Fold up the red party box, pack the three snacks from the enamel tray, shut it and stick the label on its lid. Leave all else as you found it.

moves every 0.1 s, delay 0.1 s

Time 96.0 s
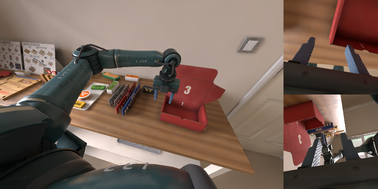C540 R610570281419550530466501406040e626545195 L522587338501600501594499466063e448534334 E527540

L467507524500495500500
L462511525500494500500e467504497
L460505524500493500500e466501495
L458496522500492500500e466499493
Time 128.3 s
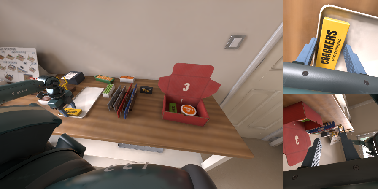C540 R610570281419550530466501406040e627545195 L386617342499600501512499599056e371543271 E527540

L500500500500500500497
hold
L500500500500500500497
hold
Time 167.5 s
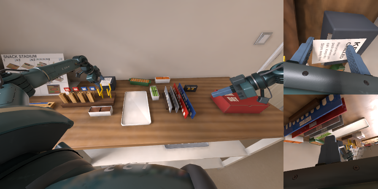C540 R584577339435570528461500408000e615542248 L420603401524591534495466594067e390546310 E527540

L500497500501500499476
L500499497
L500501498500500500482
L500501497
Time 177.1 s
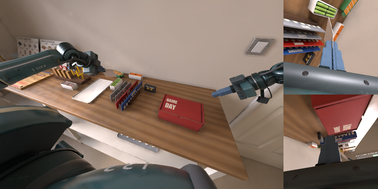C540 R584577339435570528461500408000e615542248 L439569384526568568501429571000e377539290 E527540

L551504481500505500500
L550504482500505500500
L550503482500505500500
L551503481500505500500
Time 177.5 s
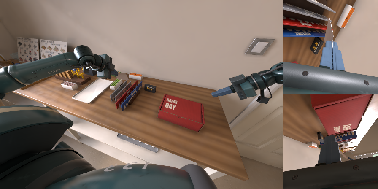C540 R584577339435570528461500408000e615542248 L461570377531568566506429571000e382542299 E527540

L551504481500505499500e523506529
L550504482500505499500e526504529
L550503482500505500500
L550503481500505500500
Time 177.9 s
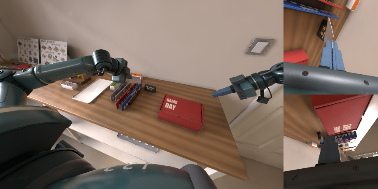C540 R584577339435570528461500408000e615542248 L482572369536568564511429570000e391545311 E527540

L551503481500505500500
L550504481500505500500
L550504481500505500500
L550504482500505500500
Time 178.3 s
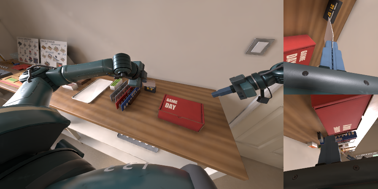C540 R584577339435570528461500408000e615542248 L501573362540568561515429569000e407548323 E527540

L550503482500505500500
L551503481500505500500
L551503481500505499500e549502512
L550503481500505499500e546499509
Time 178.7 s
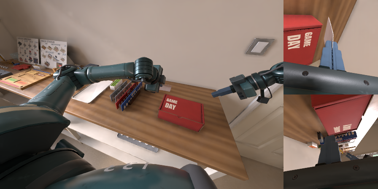C540 R584577339435570528461500408000e615542248 L524575353544569558521429568000e427551331 E527540

L550503481500505500500e547500506
L550503481500505500500
L551503481500505500500
L547503482500505500500
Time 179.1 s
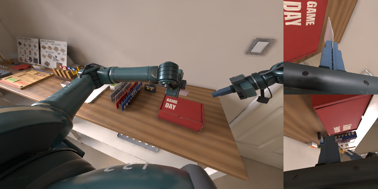C540 R584577339435570528461500408000e615542248 L546576345549568554526429566000e447551334 E527540

L530502489
L510500496500502499500
hold
hold
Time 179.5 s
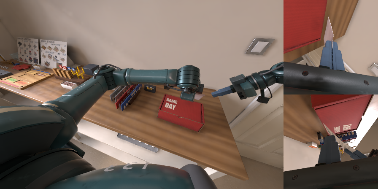C540 R584577339435570528461500408000e615542248 L559577341551568552529429565000e460551333 E527540

hold
hold
L498512495500499500500
R498502501 L496524490
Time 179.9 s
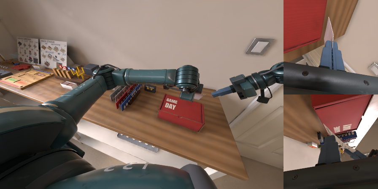C540 R584577339435570528461500408000e615542248 L559577341552568552529429565000e459551333 E527540

R490510504499500497500 L494528484
R480519507497500494500 L492525483
R474523509496501492500 L492525483
R473524509496501492500 L494525486
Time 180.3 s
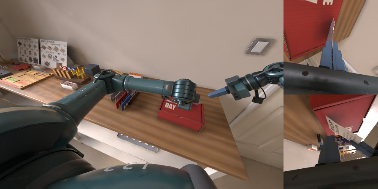C540 R580581340437573527461500408000e613543250 L556587335551568552528429565000e458557332 E527540

R474525509497501493500 L496524491
R476524509497501493500 L498521495
R482520508 L499513498
R488515505
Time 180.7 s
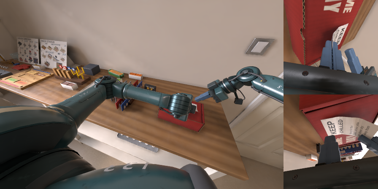C540 R569591344446581524459500409000e608543257 L554597331551568552528429565000e457562331 E527540

R492513503500500500500
R493512503
R495510503
R498508501
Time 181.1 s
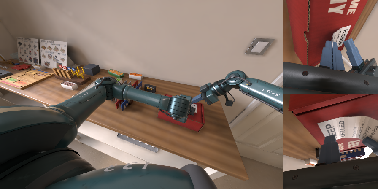C540 R565597346447582523459500409000e606546259 L554598330551568552528429565000e457563331 E527540

R500507500
R501507499
R501508499
hold
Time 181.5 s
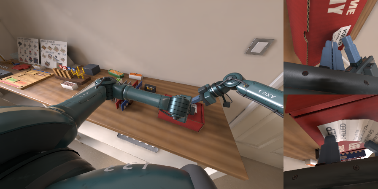C540 R564599347447581524459500409000e606547260 L554598331551568552528429565000e457563331 E527540

hold
L500498500500500500518
L499496499500500500522
L495494491499500500500
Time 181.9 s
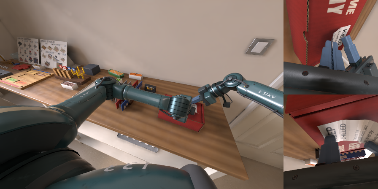C540 R564599347447581524459500409000e606547260 L554597331551568553528429565006e457563331 E527540

L489493486497500501519
L479486488493500503500
R501506499 L470479495490500505531
R500500498 L462476504488500506500
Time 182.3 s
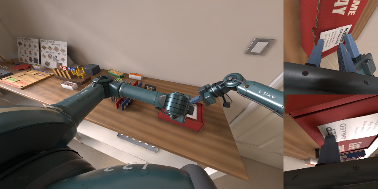C540 R564599347447581524459500409000e606547260 L548592326549573548530434569034e455561332 E527540

R499494495 L458478510488500506500
R493494482 L456481515490500505500
R487498471e518492479 L454484517492500504500
R490504477 L454486519493500503500
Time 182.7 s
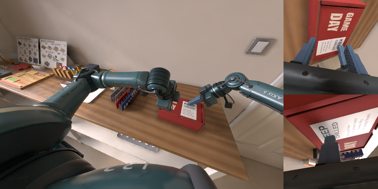C540 R562598341447582523459500409000e608546257 L530583330544583536534448578060e439554333 E527540

R496505492 L454487519493500503500
R500508500 L454488520492500504500
R500507501 L454487519493500504500
R500506500 L454486519493500503500
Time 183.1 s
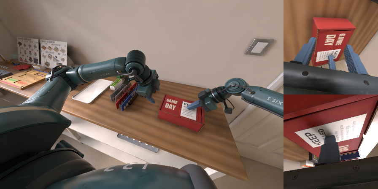C540 R560600338447582524459500409000e611546253 L511578338540588526536458583060e419550329 E527540

R500505499 L458487518493500503500
R500499498 L473492512
R498493495
R493492483
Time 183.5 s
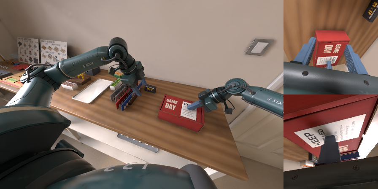C540 R560600337447582523459500409000e611546253 L497574343538591520538465586060e406547322 E527540

R488497472
R490505477
R496507491
R499509500
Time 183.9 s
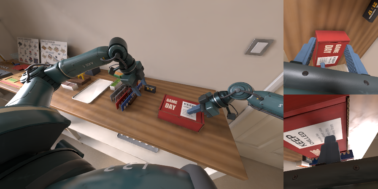C540 R557599329448582524459500409000e615544248 L497574343537591520538465586060e405547322 E527540

R500508501
R500506500
hold
hold
hold
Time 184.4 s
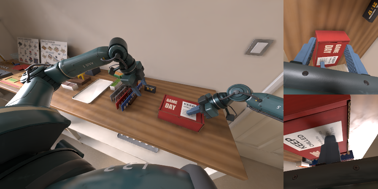C540 R557600329447581524459500409000e615545248 L497574343537591520538465586060e406547323 E527540

hold
L500501502
hold
L500501502
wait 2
R501486499
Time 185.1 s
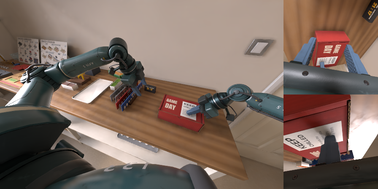C540 R557600329447581524459500409000e615545248 L497574344537591520538465586060e406547322 E527540

R505468496499500499540
R514458489500500499540e508476486
R523465480499500498540 Le500497500
R529470475499500497540
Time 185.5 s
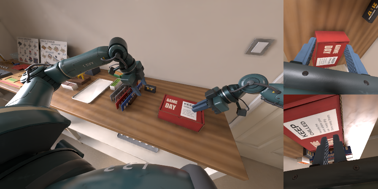C540 R561588325448582523459500409016e617539245 L497574344537591520538465586060e406547322 E527540

R531471473499500497539
R532472472498500498500
R532473472498499498500
R532473472498499497500
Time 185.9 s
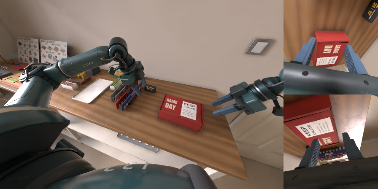C540 R574576314452585522459500409052e622533232 L497574344537591520537465586060e405546322 E527540

R529474474499500497500
R518484483
R507494494
hold
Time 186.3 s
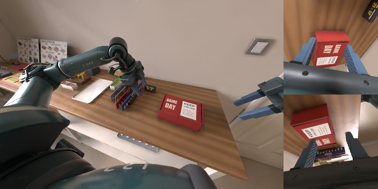C540 R583567305454586521459501409060e625531221 L497574344537591520538465586060e405546322 E527540

hold
hold
hold
hold
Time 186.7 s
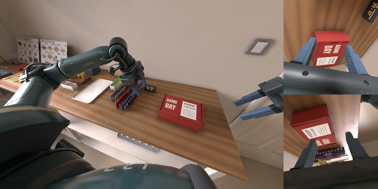C540 R584567305454586521459500409060e625531221 L497574344537591520538465586060e405546322 E527540

hold
hold
hold
hold
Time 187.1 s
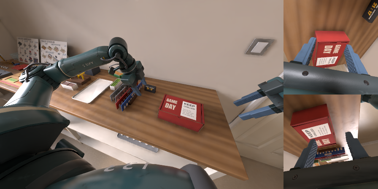C540 R584567305454586521459500409060e625531221 L497574344537591520538465586060e405546322 E527540

done
